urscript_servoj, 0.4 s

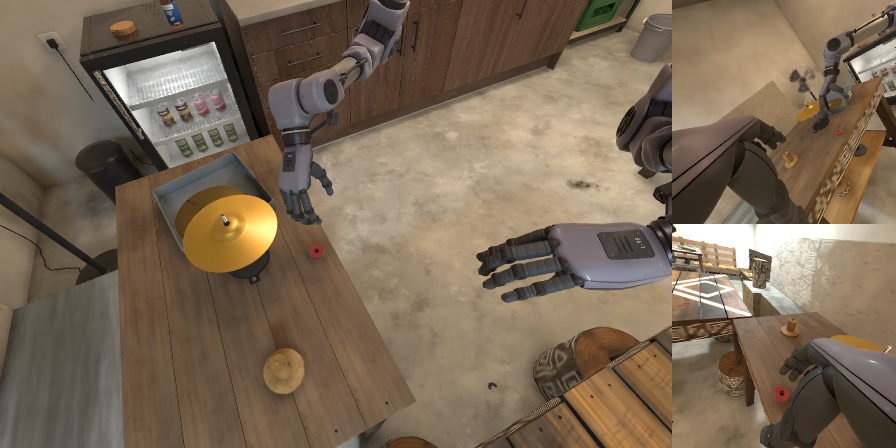R joints -8 19 110 40 -66 4, 422 -268 917, -10 37 -92, 99 15 -5, 68, tips 15 5 124, 24 88 125, 5 89 125, -15 89 122, -37 88 109. L joints 7 3 116 54 -87 -48, 477 113 1043, 16 -35 -92, -40 83 -38, 96, tips 15 12 123, 26 -105 124, 5 -106 125, -16 -106 122, -40 -102 103. Torso joints 594. Base. Camera 767 18 1448, -48 -35 -81, -51 86 -7
servoj([-0.1469, 0.3384, 1.9205, 0.7007, -1.1555, 0.0659]) # right
rq_move(73) # right
set_thumb([0.015, 0.005, 0.124]) # right
set_index([0.024, 0.088, 0.125]) # right
set_middle([0.005, 0.089, 0.125]) # right
set_ring([-0.015, 0.089, 0.122]) # right
set_little([-0.037, 0.088, 0.109]) # right
servoj([0.1303, 0.0477, 2.0228, 0.9351, -1.5244, -0.8430]) # left
rq_move(0) # left
set_thumb([0.015, 0.012, 0.123]) # left
set_index([0.026, -0.105, 0.124]) # left
set_middle([0.005, -0.106, 0.125]) # left
set_ring([-0.016, -0.106, 0.122]) # left
set_little([-0.040, -0.102, 0.103]) # left
set_torso([0.594])
set_base([0.000, 0.000, 0.0000])

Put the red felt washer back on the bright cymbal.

servoj([0.0171, 0.1126, 1.6525, 0.4184, -1.0913, -0.4809]) # right
set_index([0.024, 0.089, 0.125]) # right
set_ring([-0.014, 0.089, 0.122]) # right
servoj([0.1303, 0.0476, 2.0223, 0.9365, -1.5242, -0.8426]) # left
